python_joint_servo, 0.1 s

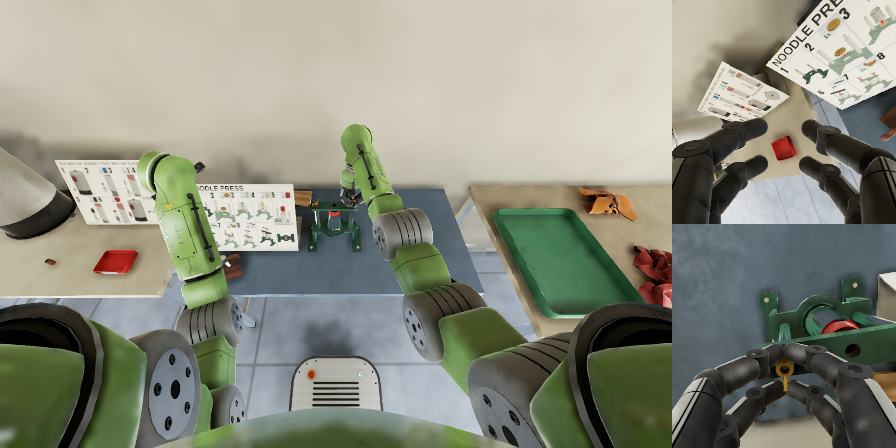R joints -13 40 35 24 43 -124 -26, 654 -62 264, 0 -1 -100, 13 99 -1, 0, tips 18 -6 146, 18 7 146, -18 8 146, -18 -6 146. L joints 20 -14 72 72 14 -109 63, 551 464 409, 45 54 -71, -38 -60 -71, 28, tips 18 22 147, 18 -22 147, -18 -22 147, -18 22 147. Torso joints 810. Base. Head 0 54. Camera 108 2 886, 58 0 -82, 0 -100 0
right.servo_j([-0.233, 0.704, 0.615, 0.421, 0.751, -2.166, -0.451])
right.gripper.move(0.000)
right.move_thumb(0.018, -0.006, 0.146)
right.move_index(0.018, 0.007, 0.146)
right.move_middle(-0.018, 0.008, 0.146)
right.move_ring(-0.018, -0.006, 0.146)
left.servo_j([0.347, -0.243, 1.264, 1.263, 0.246, -1.906, 1.097])
left.gripper.move(0.028)
left.move_thumb(0.018, 0.022, 0.147)
left.move_index(0.018, -0.022, 0.147)
left.move_middle(-0.018, -0.022, 0.147)
left.move_ring(-0.018, 0.022, 0.147)
torso.move(0.810)
base.move(0.000, 0.000, 0.000)
head.move(-0.001, 0.950)

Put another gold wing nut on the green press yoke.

right.servo_j([-0.232, 0.694, 0.668, 0.350, 0.719, -2.113, -0.067])
right.move_thumb(0.018, 0.014, 0.134)
right.move_index(0.018, -0.023, 0.127)
right.move_middle(-0.018, -0.022, 0.128)
right.move_ring(-0.018, 0.023, 0.128)
left.servo_j([0.345, -0.242, 1.264, 1.262, 0.245, -1.906, 1.097])
left.gripper.move(0.027)
